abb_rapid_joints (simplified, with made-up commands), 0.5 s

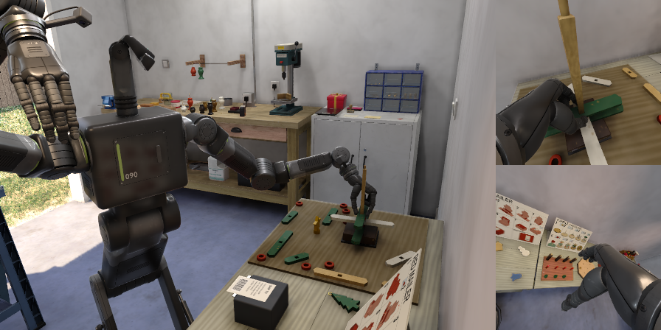R joints 123 45 -66 86 -95 111 -141, 439 -261 603, 0 0 -100, 100 0 0, 96, tips 15 -12 123, 21 106 124, 4 106 125, -13 107 122, -28 104 102. L joints 2 46 50 66 65 -77 -13, 346 673 109, 26 -43 -87, -86 -51 0, 13, tips 15 -26 124, 15 -63 125, 6 -45 62, -10 -43 56, -22 -42 51. Torso joints 356. Base. Camera 1117 -381 739, -77 55 -33, 60 80 -4
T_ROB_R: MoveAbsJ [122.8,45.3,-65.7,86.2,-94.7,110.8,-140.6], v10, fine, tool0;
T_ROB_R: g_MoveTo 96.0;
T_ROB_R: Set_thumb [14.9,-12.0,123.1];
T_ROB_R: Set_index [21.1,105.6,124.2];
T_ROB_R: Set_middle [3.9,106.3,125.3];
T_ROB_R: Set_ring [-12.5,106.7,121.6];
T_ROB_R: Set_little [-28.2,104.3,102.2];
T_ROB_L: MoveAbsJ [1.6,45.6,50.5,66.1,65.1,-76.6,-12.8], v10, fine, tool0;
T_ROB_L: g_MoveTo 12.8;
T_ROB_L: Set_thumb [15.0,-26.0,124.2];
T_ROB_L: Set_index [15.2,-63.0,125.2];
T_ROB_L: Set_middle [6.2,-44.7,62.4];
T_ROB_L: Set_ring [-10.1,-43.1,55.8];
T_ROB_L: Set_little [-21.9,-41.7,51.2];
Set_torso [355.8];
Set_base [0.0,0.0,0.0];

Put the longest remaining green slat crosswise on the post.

T_ROB_R: MoveAbsJ [122.8,45.2,-65.7,86.2,-94.7,110.8,-140.5], v10, fine, tool0;
T_ROB_L: MoveAbsJ [1.7,45.6,50.3,66.0,65.1,-76.6,-12.7], v10, fine, tool0;
T_ROB_L: g_MoveTo 14.5;
T_ROB_L: Set_thumb [15.1,-24.3,124.2];
T_ROB_L: Set_index [15.1,-64.6,125.0];
T_ROB_L: Set_middle [6.2,-44.2,63.2];
T_ROB_L: Set_ring [-10.2,-43.4,55.6];
T_ROB_L: Set_little [-21.6,-41.7,51.2];
